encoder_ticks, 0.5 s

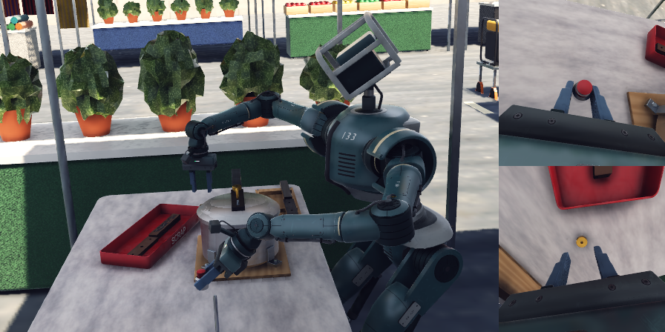R joints 115 75 -122 95 -84 83 -41, 427 -452 77, -2 -1 -100, 86 -51 -1, 44. L joints 80 57 -91 102 -123 39 36, 597 220 80, 68 -30 -67, -40 -92 0, 31. Torso joints 259. Base. Camera 887 1583 793, -28 -91 -30, -95 31 -5
3354,2902,663,3133,1087,2991,1577,44,2962,2699,1011,3207,651,2491,2454,31,259,0,0,2048

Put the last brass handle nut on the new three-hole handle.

3336,2904,659,3133,1082,2964,1532,44,2963,2700,1011,3208,650,2491,2454,0,259,0,0,2048
